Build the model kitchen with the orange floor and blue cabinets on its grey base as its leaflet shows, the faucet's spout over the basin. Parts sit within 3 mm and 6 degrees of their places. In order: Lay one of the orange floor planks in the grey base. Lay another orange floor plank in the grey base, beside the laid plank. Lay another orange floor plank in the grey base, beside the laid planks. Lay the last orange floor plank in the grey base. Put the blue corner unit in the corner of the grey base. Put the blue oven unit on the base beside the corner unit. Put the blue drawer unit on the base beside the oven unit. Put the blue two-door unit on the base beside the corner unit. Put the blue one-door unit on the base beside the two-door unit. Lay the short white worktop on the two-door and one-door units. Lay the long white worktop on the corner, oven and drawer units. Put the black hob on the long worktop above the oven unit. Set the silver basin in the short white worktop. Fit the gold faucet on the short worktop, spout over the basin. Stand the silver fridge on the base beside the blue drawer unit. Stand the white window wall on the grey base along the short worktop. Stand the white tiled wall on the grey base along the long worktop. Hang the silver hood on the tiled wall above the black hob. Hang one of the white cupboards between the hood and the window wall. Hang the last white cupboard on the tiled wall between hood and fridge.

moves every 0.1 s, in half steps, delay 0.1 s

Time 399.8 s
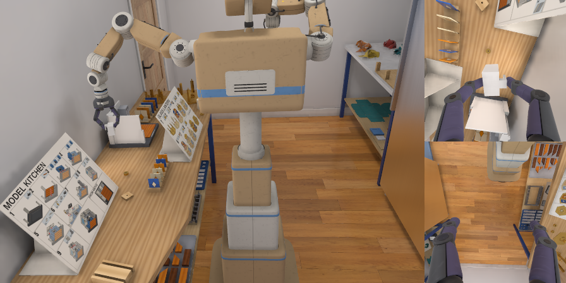C529 R568632695500600500400500509126t500426646i500574647e611555665 L364665618500600500402500482035t500526645i500474646e399558641

B550507500
B547507500
B547507500
B545507500
B544506500
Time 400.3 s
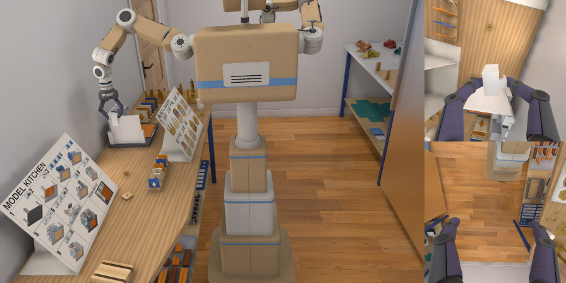C529 R567632721500600500400500509126t500426646i500574647e610555691 L362665644500600499402500482035t500526645i500474646e398558667

B542506500
B541506500
B540506500
B536505500
B535505500
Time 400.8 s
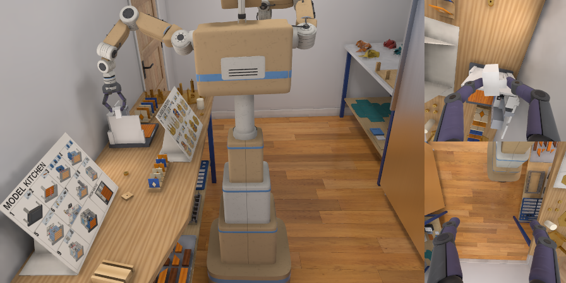C529 R566632743500600500400500509126t500426646i500574647e609555713 L361665666500600500402500482035t500526645i500474646e396558689

B532505500
B530505500
B527504500
B525503500
B522503500
